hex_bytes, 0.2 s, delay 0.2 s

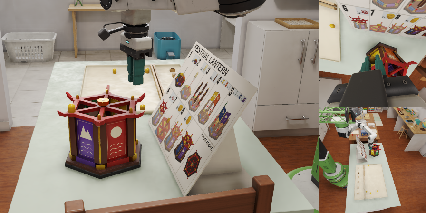R -58 364 1045, 0 100 0, 52 0 -85, 17. Base. Camera 557, 1 39 92, 100 -2 0

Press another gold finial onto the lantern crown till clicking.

79A87D80780780380FFFD800800800
